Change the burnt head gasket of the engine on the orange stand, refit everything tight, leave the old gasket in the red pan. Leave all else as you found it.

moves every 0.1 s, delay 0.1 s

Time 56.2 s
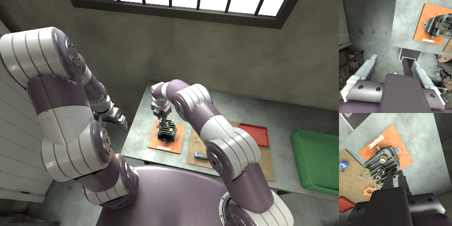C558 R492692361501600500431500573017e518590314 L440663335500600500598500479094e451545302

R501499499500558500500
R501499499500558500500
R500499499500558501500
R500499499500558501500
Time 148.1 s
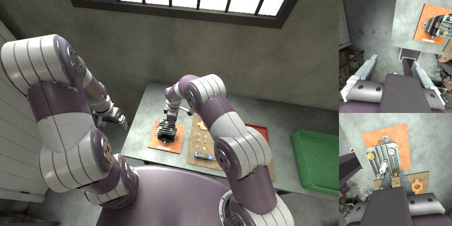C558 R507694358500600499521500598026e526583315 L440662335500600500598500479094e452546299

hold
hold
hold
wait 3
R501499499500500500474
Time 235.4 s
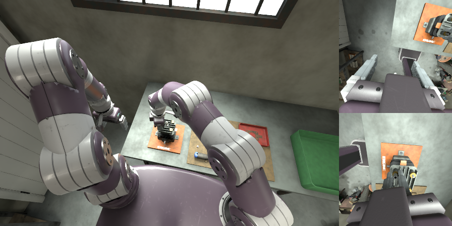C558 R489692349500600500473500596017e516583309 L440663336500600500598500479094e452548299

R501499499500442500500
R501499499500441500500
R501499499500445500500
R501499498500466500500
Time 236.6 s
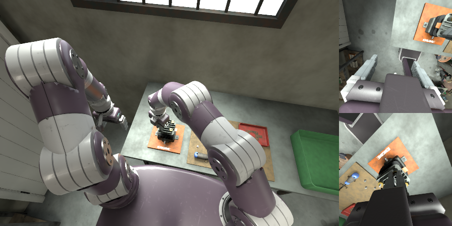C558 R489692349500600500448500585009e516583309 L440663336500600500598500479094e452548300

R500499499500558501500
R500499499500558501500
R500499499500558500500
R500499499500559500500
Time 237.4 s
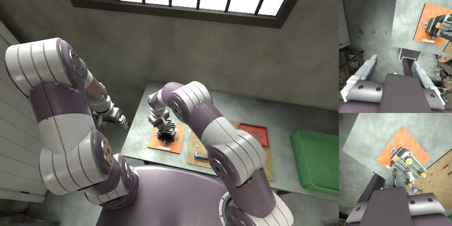C558 R489692349500600500588500547009e516583309 L440663336500600500598500479094e452548300

R500499499500558500500
R500499499500558501500
R500499499500558501500
R500499499501559501500
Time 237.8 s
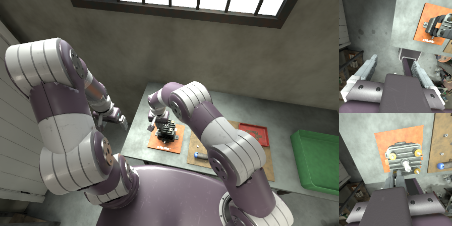C558 R489692349500600500593500463009e516583309 L440663336500600500598500479094e452548300

R500499499501559500500
R500499499500558500500
R500499499500557501500
R500499499501558501500
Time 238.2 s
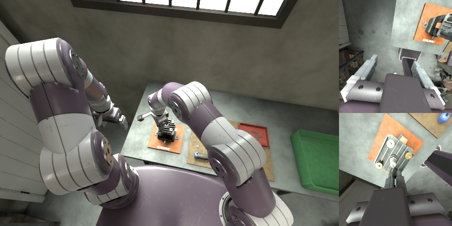C558 R489692349501600500531499405009e516583309 L440663336500600500598500479094e452548300

R500499499501558500500
R500499499500558500500
R500499499500554500500
R500499499501534500500
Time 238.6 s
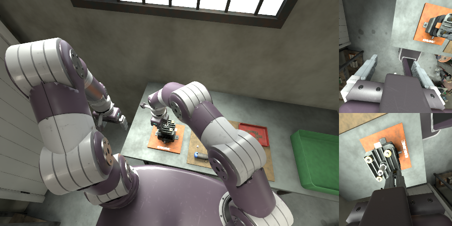C558 R489692349500600499448500415009e516583309 L440663336500600500598500479094e452548300

R500499499501513500500
hold
hold
R500499499500475501510
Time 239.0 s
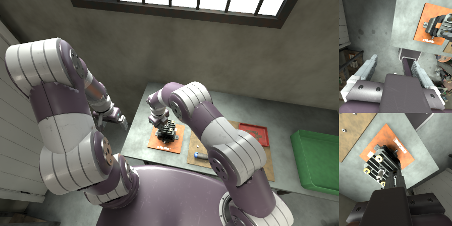C558 R489692349501600500431500427009e516583309 L440663336500600500598500479094e452548300

R500499499500451501508
R500499499500441500500
R501499499501441500500
R501499499500441500500
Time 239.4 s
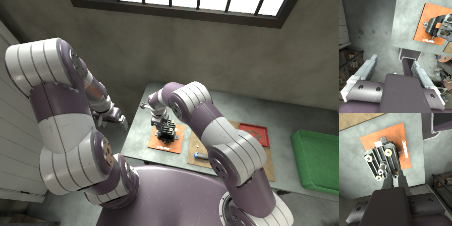C558 R489692349500600500493500400017e516583309 L440663336500600500598500479094e452548299

R501499499500442500500
R501499499500442500500
R501499499500442500500
R501499499500442500500
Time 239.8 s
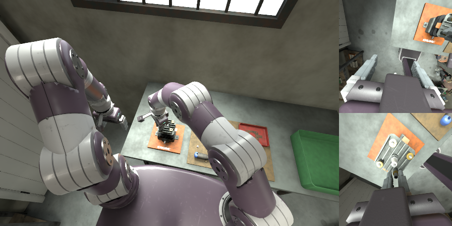C558 R489692349500600500572500431017e516583309 L440663336500600500598500479094e452548299

R501499499500443500500
R501499499500442500500
R500499499500442500500
R500499499500442500500
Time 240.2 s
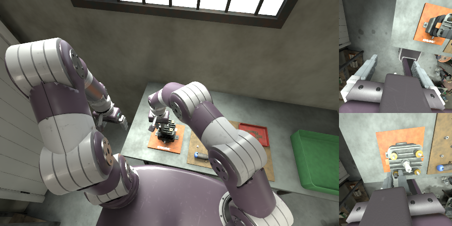C558 R489692349500600500599500510017e516583309 L440663336500600500598500479094e452548299

R501499499500441500500
R501499499500441500500
R501499499500442500500
R501499499500442500500
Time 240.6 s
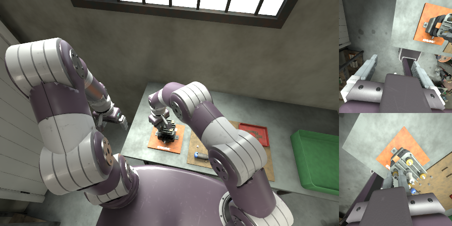C558 R489692349500600500556500583017e516583309 L440663336500600500598500479094e452548299

R501499499501442500500
R500499499501442500500
R500499498500442500500
R501499498500442500500
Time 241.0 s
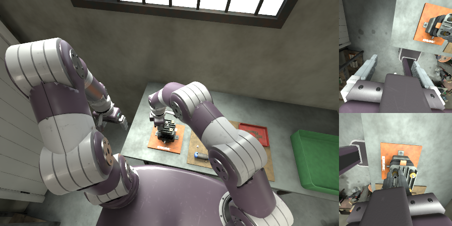C558 R489692349500600500473500596017e516583309 L440663336500600500598500479094e452548299

R501499499500441500500
R501499499501442500500
R501499499501446500500
R501499499500466500500
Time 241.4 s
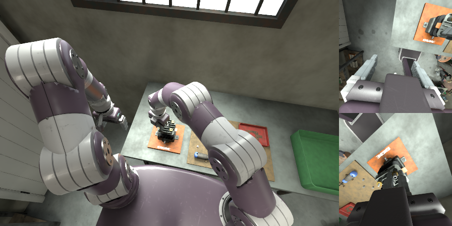C558 R489692349500600500409500542017e516583308 L440663336500600500598500479094e452548299

R501499499500488500500
hold
hold
R500499499500524500483
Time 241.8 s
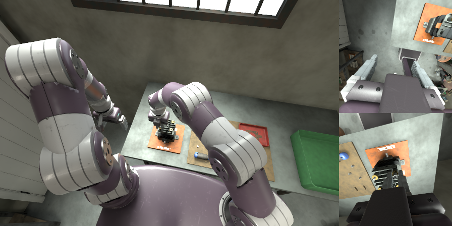C558 R489692349500600500403500522017e516583309 L440663336500600500598500479094e452548299

R500500499500548500500
R500500499500558500500
R500500499500559500500
R500500499500559500500
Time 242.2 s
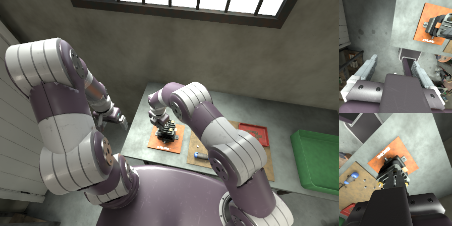C558 R489692349500600499438501578009e516583309 L440663336500600500598500479094e452548300

R500500500501559500500
R500500500501558500500
R500500500500558501500
R499500500500559501500
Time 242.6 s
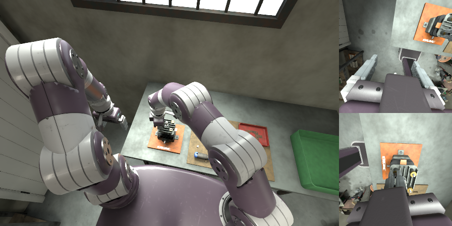C558 R489692349501600500520500598009e516583309 L440663336500600500598500479094e452548300

R499500500500559500500
R500500500500558500500
R500500500501558501500
R500500500501559501500
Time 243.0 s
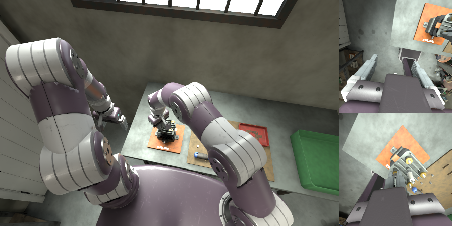C558 R489692349501600499588500548009e516583309 L440663336500600500598500479094e452548300

R500500500501559500500
R500500500500559500500
R500500500500559501500
R500500500501558501500
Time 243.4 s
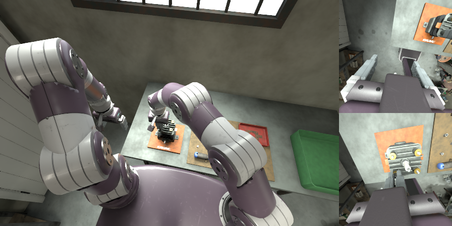C558 R489692349501600499593499463009e516584309 L440663336500600500598500479094e452548300

R500500500501559500500
R500500500501559500500e498498502 Le500500499
R500500500501559500500
R500500500501558501500
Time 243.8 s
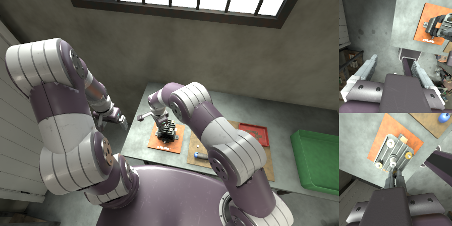C558 R489692349501600499531499405009e515584309 L440664336500600500598500479094e452548300

R500500500501558501500
R500500500500558500500
R500500500500554500500
R500500500501534500500
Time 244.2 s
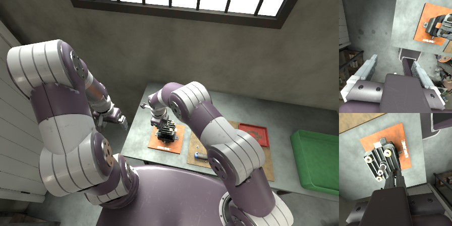C558 R489693349500600499448500414009e516584309 L440664336500600500598500479094e452548300

R500500500501513500500
hold
hold
R501499499500500500500
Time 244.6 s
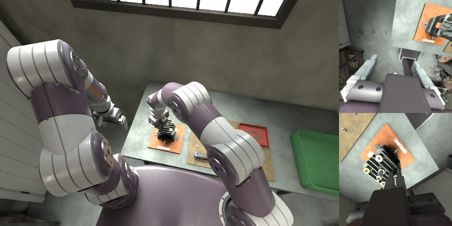C558 R489693349501600500432500427009e515584309 L440664336500600500598500479094e452548300

hold
hold
hold
R500499499501475501510
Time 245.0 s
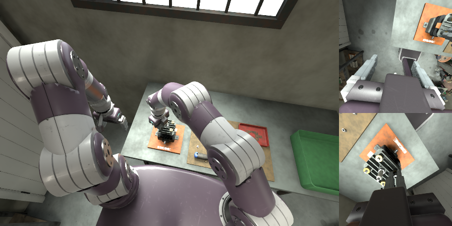C558 R490693349501600499431500427009e516584309 L440664336500600500598500479094e452548299

R500500499500451501508
R500500499500442500500
R501499499500442500500
R501499499500442500500
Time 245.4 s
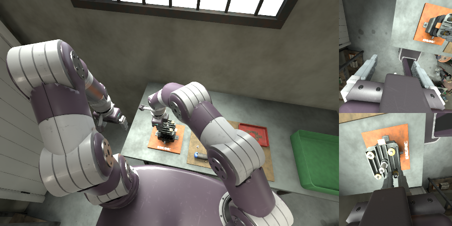C558 R489693349500600500504500400017e516584309 L440664336500600500598500479094e452548299

R501499499500442500500
R501499499500442500500
R501499499500441500500
R501499498500442500500
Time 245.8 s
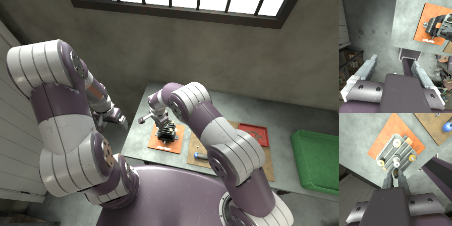C558 R489693349500600500585500448017e516584309 L440664336500600500598500479094e452548299

R501499498500442500500
R501499499500442500500
R501500499500442500500
R501500499500442500500
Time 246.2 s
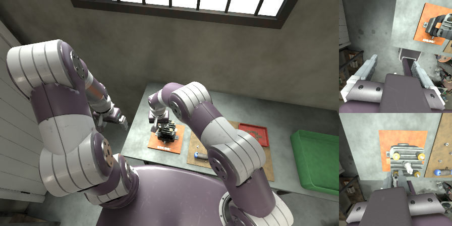C558 R489693349500600500598500521017e516584309 L440664336500600500598500479094e452548299

R501499499500442500500
R501499498500442500500
R500499498500441500500
R500499499500441500500
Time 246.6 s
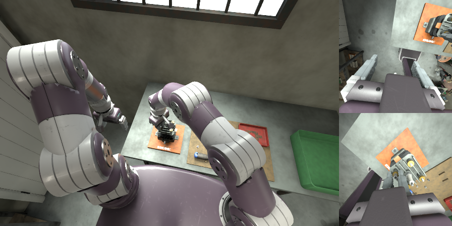C558 R489693349500600500547500588017e516584309 L440664336500600500598500479094e452548299

R501499499501442500500
R501499499501442500500
R501499499500442500500
R501499499500442500500
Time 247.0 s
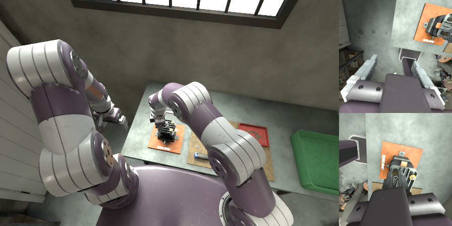C558 R489693349500600500462500593017e516584309 L440664336500600500598500479094e452548299

R501499499501442500500
R501499498501442500500
R500499498500446500500
R500499499500466500500
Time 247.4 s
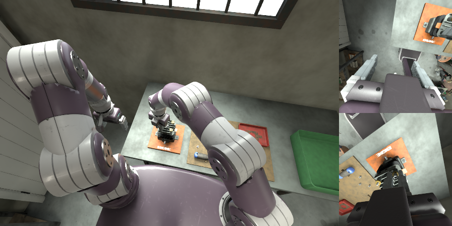C558 R489693349500600500406500533017e516584309 L440664336500600500598500479094e452548299

hold
R501499499500498500500
hold
hold
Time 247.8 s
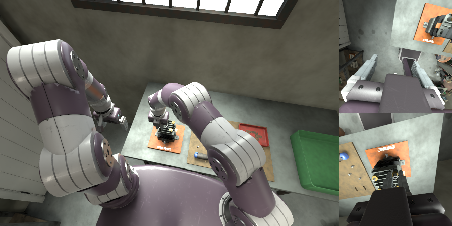C558 R489693349500600499402500522017e516584309 L440664336500600500598500479094e452548299

R501499499501525500483
R501499499501549500500
R500499499500558501500
R500499499500558500500
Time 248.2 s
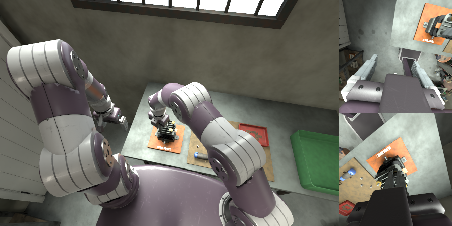C558 R489693349500600500438500579009e516584309 L440664336500600500598500479094e452548299

R500499499500558500500
R500499499500558500500
R500499499500558501500
R500499499500558501500
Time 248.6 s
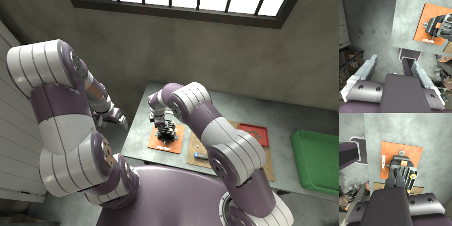C558 R489693349500600500510500600009e516584309 L440664336500600500598500479094e452548299

R500499499500558500500
R500499499500559500500
R500499499500559501500
R500499499500558501500
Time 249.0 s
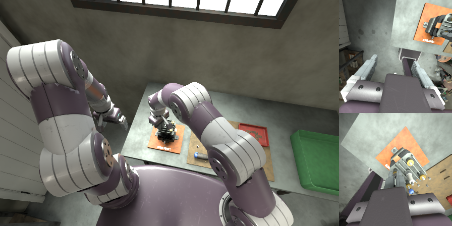C558 R489693349500600500583500556009e516584309 L440664336500600500598500479094e452548299

R500499499500558500500
R500499499500558500500
R500499499500558500500
R500499499500559500500
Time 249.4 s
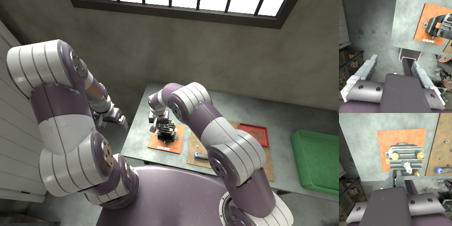C558 R489693349500600500596499473009e516584309 L440664336500600500598500479094e452548299

R500499499500558500500
R500499499501556501500
R500499499501542500500
R501499499500486500500
